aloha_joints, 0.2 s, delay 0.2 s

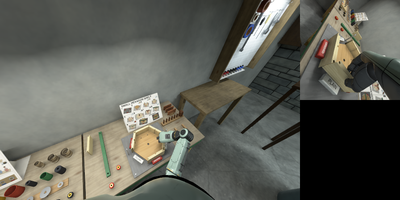R joints 2 8 98 45 -103 -116, 520 128 112, 35 20 -91, -46 89 2, 12, tips 19 41 148, 31 72 150, 9 72 150, -13 52 67. Torso joints 792. Base. Head 28 42. Camera 104 39 939, 66 34 -67, 46 -89 0
[0.043, 0.137, 1.716, 0.790, -1.794, -2.019, 0.10, 0.019, 0.041, 0.148, 0.031, 0.072, 0.150, 0.009, 0.072, 0.150, -0.013, 0.052, 0.067, 0.792, 0.000, 0.000, 0.000, 0.482, 0.733]

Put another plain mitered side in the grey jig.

[0.044, 0.130, 1.658, 0.782, -1.748, -2.065, 0.00, 0.021, 0.066, 0.139, 0.029, 0.060, 0.145, 0.008, 0.059, 0.144, -0.013, 0.052, 0.067, 0.792, 0.000, 0.000, 0.000, 0.482, 0.733]
